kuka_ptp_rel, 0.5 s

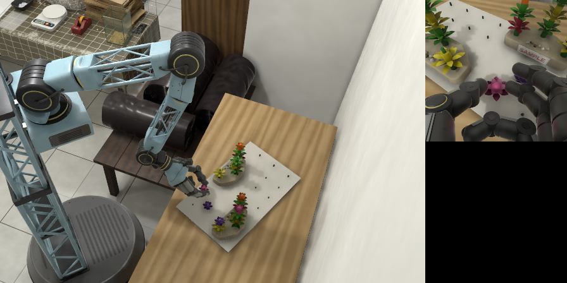R joints 24 70 -8 135 5 -74 102, 506 -328 924, 60 -50 -62, -64 -77 0, 25, tips 0 -25 176, 30 32 178, 0 24 178, -30 -25 119. Torso joints 757. Base. Camera 29 -1176 2470, 32 53 -79, 88 -47 4

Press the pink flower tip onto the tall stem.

PTP_REL {A1 -4.19, A2 -10.57, A3 2.02, A4 -1.51, A5 7.25, A6 12.19, A7 -3.34}
GRIP(10.2)
